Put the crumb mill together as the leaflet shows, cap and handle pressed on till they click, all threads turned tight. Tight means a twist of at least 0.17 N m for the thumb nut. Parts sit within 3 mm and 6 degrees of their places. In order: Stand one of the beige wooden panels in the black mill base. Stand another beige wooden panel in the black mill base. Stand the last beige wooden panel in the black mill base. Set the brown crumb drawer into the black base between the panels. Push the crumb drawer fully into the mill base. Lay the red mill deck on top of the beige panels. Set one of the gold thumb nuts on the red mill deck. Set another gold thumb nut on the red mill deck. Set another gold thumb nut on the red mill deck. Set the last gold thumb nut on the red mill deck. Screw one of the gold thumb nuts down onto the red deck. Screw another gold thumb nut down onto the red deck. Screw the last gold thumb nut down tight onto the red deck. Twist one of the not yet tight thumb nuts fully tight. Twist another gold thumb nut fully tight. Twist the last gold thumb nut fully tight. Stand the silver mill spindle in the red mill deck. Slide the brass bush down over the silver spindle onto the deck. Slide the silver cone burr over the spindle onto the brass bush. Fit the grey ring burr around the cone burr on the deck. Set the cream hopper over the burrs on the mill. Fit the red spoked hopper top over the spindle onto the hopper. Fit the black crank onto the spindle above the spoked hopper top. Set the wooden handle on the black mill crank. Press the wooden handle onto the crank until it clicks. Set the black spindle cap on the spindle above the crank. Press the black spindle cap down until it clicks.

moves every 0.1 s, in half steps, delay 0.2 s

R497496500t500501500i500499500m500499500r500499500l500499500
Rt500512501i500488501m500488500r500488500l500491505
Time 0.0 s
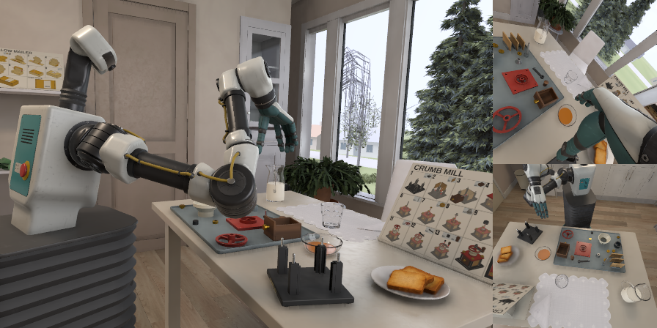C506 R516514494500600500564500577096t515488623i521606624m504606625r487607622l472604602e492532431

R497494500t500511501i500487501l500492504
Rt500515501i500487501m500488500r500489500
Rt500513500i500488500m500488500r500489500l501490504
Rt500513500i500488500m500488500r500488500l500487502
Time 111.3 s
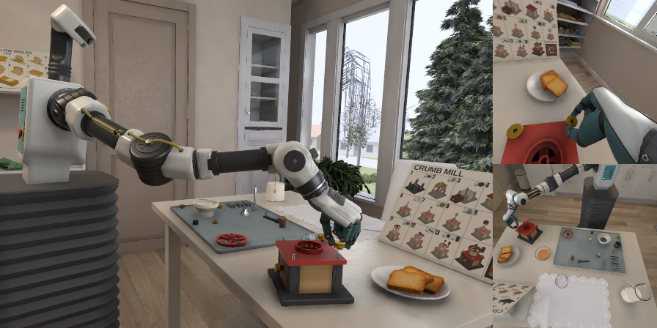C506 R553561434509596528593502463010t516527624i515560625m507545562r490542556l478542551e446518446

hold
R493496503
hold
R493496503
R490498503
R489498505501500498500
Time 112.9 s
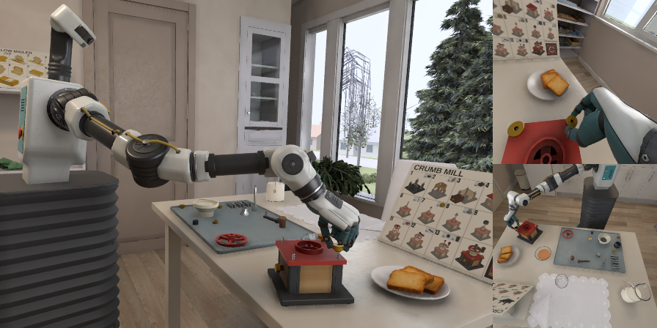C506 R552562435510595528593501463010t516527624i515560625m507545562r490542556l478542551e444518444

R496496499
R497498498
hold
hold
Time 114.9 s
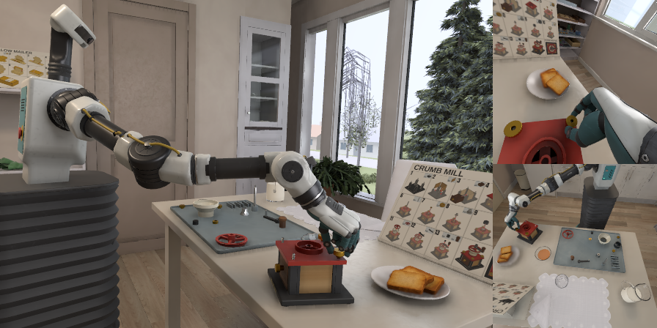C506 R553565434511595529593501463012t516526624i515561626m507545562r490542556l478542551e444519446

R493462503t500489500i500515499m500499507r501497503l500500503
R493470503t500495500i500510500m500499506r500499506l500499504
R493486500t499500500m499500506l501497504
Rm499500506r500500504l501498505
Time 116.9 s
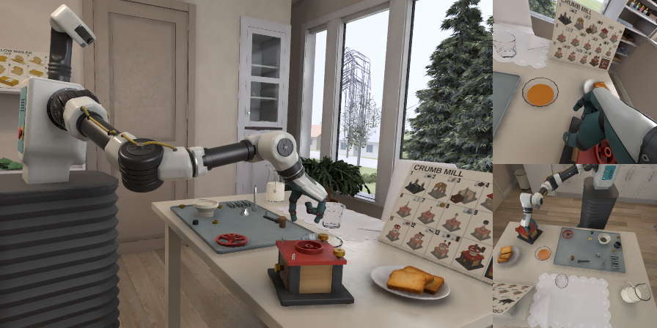C506 R538558476491597523599506511030t515516624i515578626m506544574r490540566l478539560e440522441

R458510605497464500500
R458510605497464500500
R458510602497466500500
R458510602498466499500
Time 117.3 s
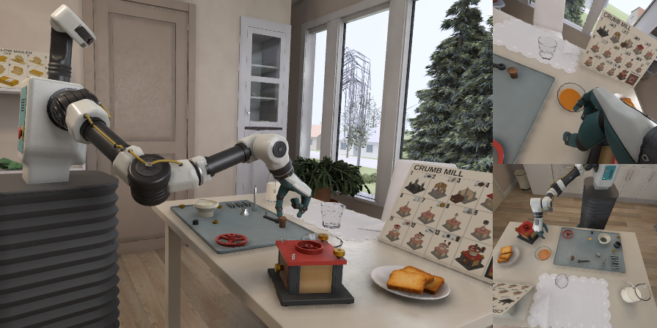C506 R530561498485597517593508535030t515516624i515578626m506544574r490540566l478539560e442532452

R455510603498464499500
R453510602498466499500
R453510602498466499500
R454510600500466497500
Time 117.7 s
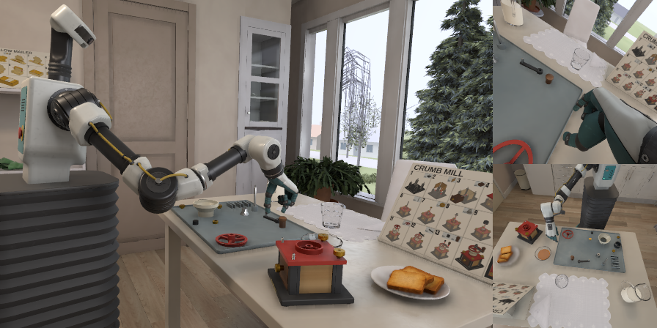C506 R521564520482598511581509558030t515516624i515578626m506544574r490540566l478539560e442542468

R452510600498464496500
R449510601499464494500
R449510601501464496500
R450510599501466496500
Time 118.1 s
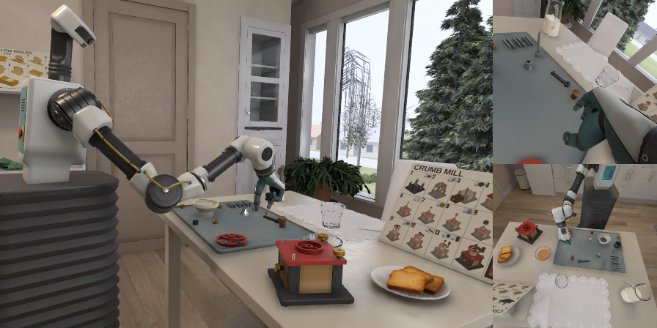C506 R512567541482598505564508576030t515516624i515578626m506544574r490540566l478539560e440548487

R448510598501466496500
R447510597501464496500
R447510597501464496500
R445508596502466494500
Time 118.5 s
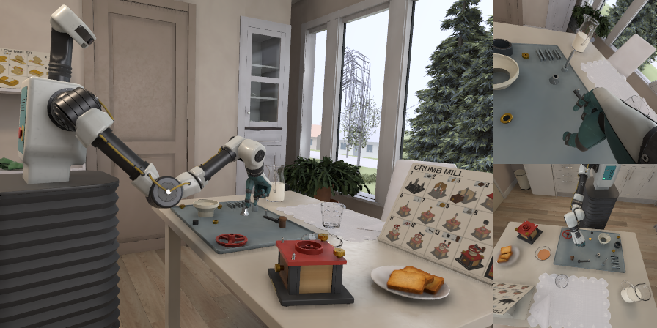C506 R502570562484599501543506590030t515516624i515578626m506544574r490540566l478539560e435550506

R442510596502464494500
R442510594503464492500
R441510595503464492500
R439510594503464492500
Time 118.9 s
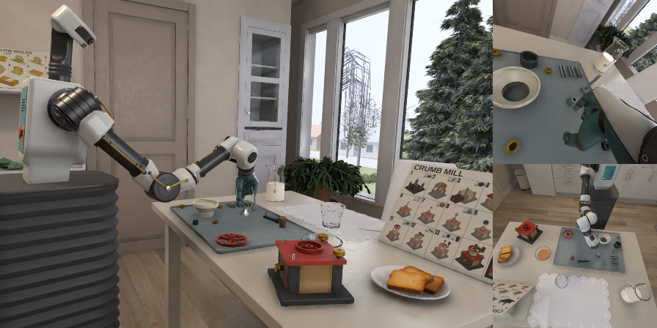C506 R491573582488599498518505598030t515516624i515578626m506544574r490540566l478539560e429548523

R439510594503464492500
R440510592504464491500
R442510589506466492500
R448508578505468493500
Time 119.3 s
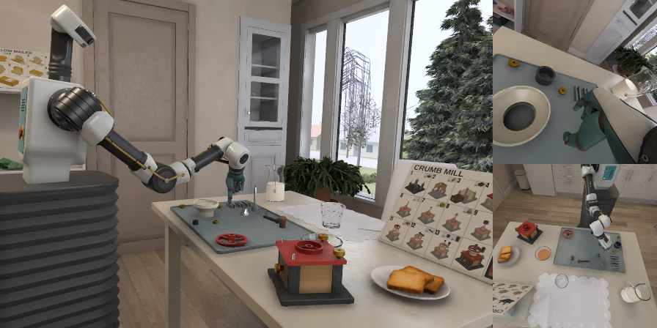C506 R478576602494600497491503600030t515516624i515578626m506544574r490540566l478539560e422543537

R458506561503474495500
R471502538504484498500
R486500517503494500500
hold
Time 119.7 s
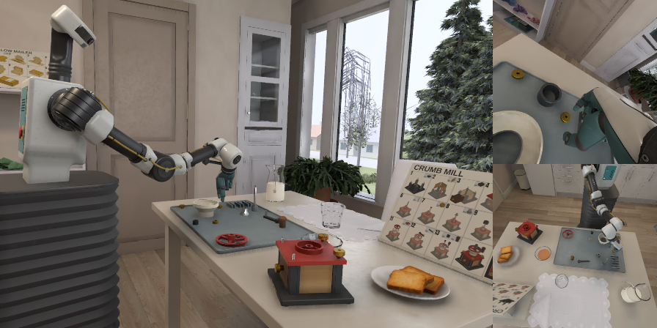C506 R468579619500600499468501595030t515516624i515578626m506544574r490540566l478539560e419535547

hold
hold
hold
hold
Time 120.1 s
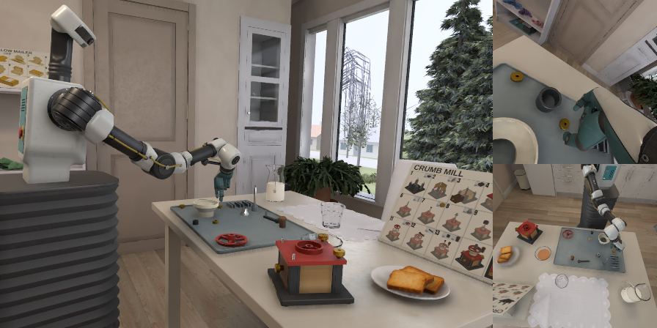C506 R467579621500600500466500594030t515516624i515578626m506544574r490540566l478539560e419534548

R500498500
hold
R500498500
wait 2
R497508498t500505500i499495500
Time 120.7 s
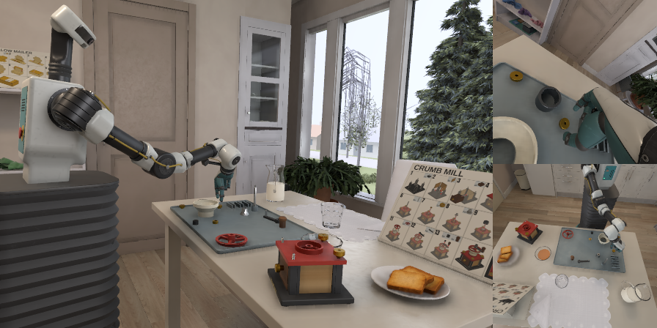C506 R467579621500600500466500594030t515516624i515578626m506544574r490540566l478539560e419534548

R497522498
R496532499t500505500i500495500
R497532500t500504500i500494500
R498524499t500504500i500494500
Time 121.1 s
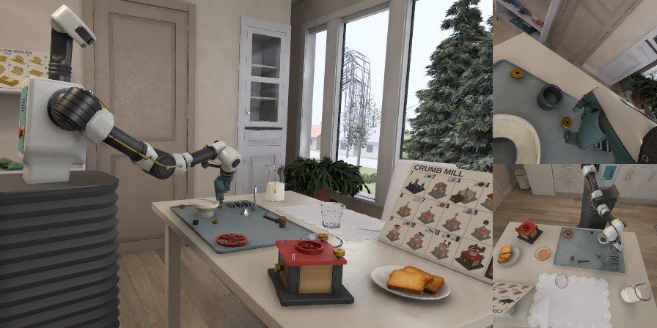C506 R467583621500600500466500594024t515520624i515574626m506544574r490540566l478539560e419534547

R498514499t500504500i500494500
Rt500504500i500494500
Rt500504500i500494500
Rt500504500i500494500
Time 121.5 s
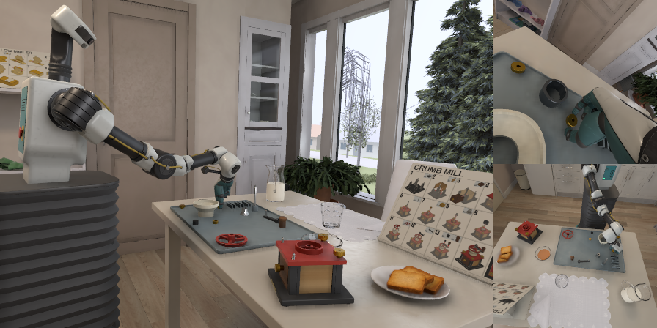C506 R467588621499600500466500594017t515524624i515568626m506544574r490540566l478539560e420534547

Rt500505500i501493500
Rt500505500i501493500
R496498499t500504499i501495498
Rt501510497i501490496m500500498r500500498l501500498
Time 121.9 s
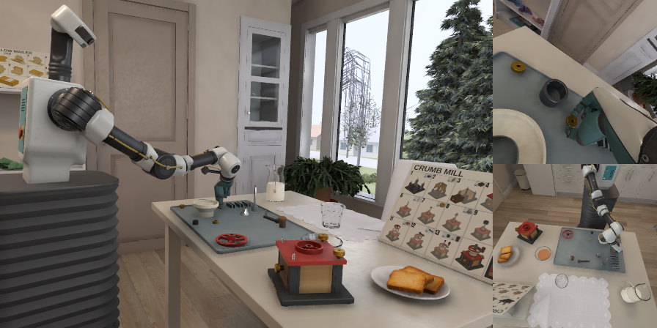C506 R467588621500600500466500594011t515527625i515562626m506544574r490540566l478539560e420534547

Rt501515495i502486494m500500497r500500497
R497494500l501500497
R498478499t501516496i502486496m500500497r500500497
R498460499m500500497r500500497l501500497
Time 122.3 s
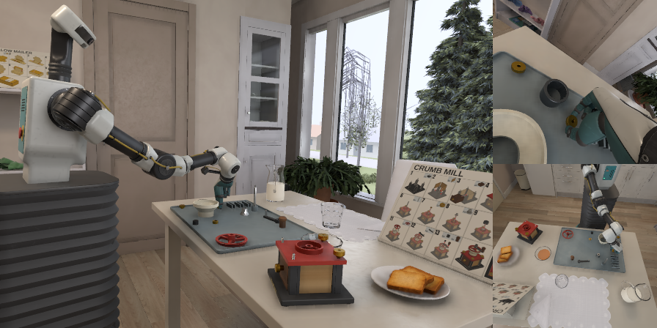C506 R467588621500600500466500594009t515528624i515561625m506544572r490540564l479539558e420534547

R497454500m500500497
R496458499t502515496i503485495m500500497r500500497l500500498
R497472500m500500497l500500498
hold
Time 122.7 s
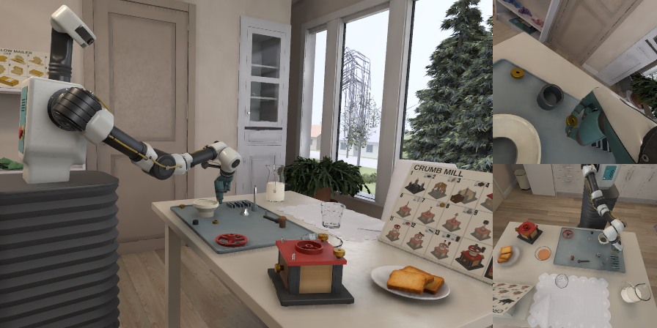C506 R467581621500600500466500594009t515529624i515561626m506544569r490540561l479539555e419534547

Rm500500497r500501498l500501498
hold
Rm500500497r500501498
R497484500e500484500
R497464500m500501498r500501499l500501499e501462498
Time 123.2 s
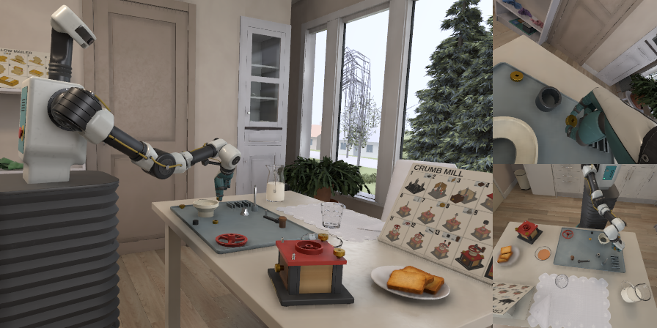C506 R467579621500600500466500594009t515529624i517561626m506544566r490540558l479540553e419534547

R497446500501500498500e501444498
R497446498e502438497
R497454498r499501499l500501499e504438498
R498468499e504438498
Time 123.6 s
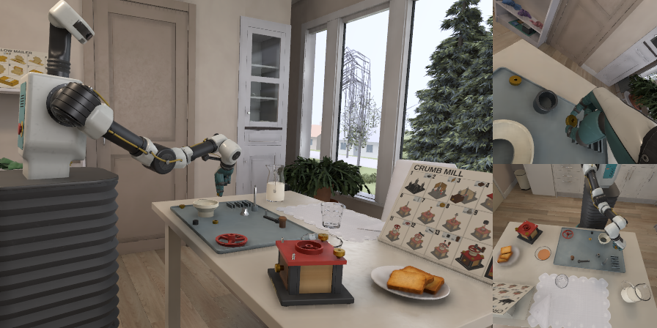C506 R467573621500600501466499594009t515529624i517561626m506545563r490541557l478541552e419528547

Re504456498
hold
R496502499
hold
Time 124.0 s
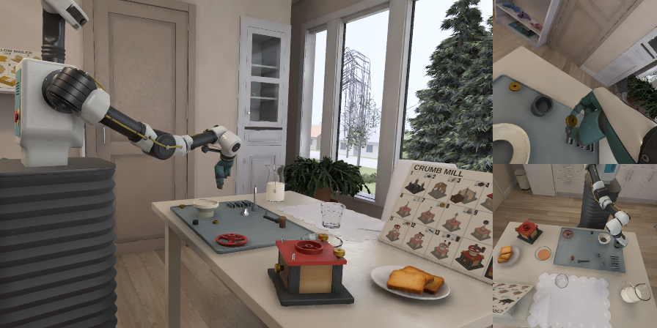C506 R467566621500600501466499594009t515529624i517561626m506545563r490542556l478542551e420516547

hold
R503494478498510499500
R511494456500520500500
R517494434500528500500t503515496r500501500
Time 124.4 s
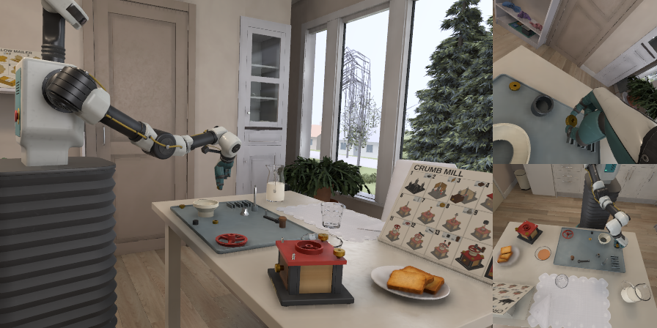C506 R467567621500600501466499594009t515529624i517561626m506545563r490542556l478542551e419517547

R519492423500534500500
R520492419500538500500
R523492418500540500500
R523492418498538499500
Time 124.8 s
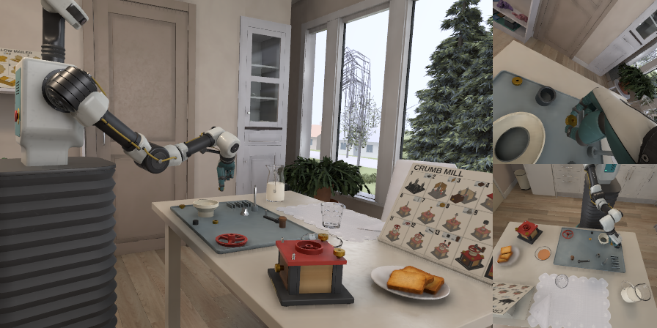C506 R471566609500600501484499599009t516528624i517561626m506545563r490543556l478542551e415530539

R523494418498538499500
R522494420500538500500
R523494418500538500500
R524492417500538500500
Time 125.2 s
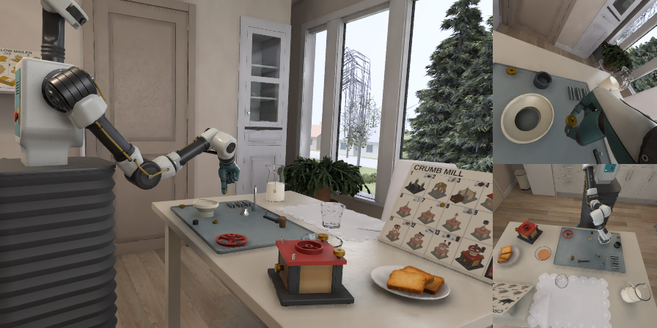C506 R476565591501600500513499599009t517528624i517561626m506545563r490543556l478542551e411541528

R523492418500538500500
R525494420498538499500
R525494420497538500500
R523492418499538502500
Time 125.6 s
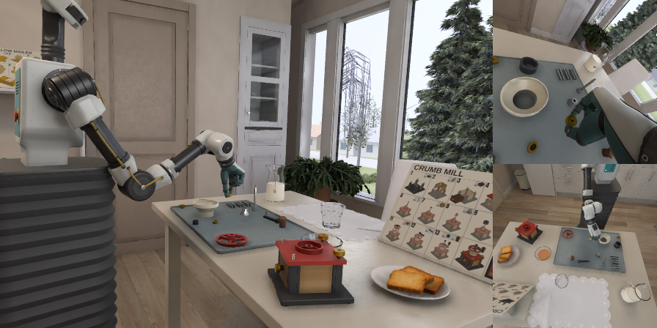C506 R482565574501600501540499592009t517528624i517561626m506545563r490543556l478542551e410548515

R523492418500538500500
R522494420498538499500
R523494418498538499500
R523494418498538499500
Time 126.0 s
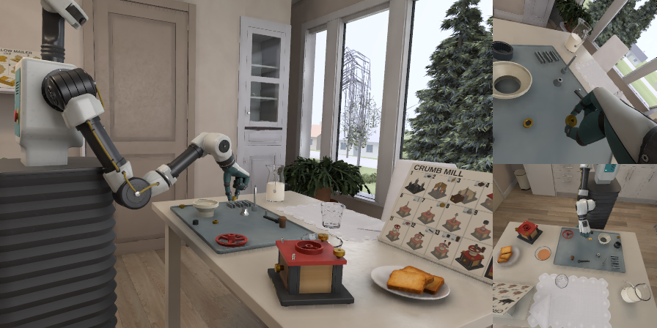C506 R487564557500600500564499577009t517528624i517561626m506545563r490543556l478542551e412551502

R523492418498538499500
R523492418500538500500
R523494418500538500500
R522494420498538499500
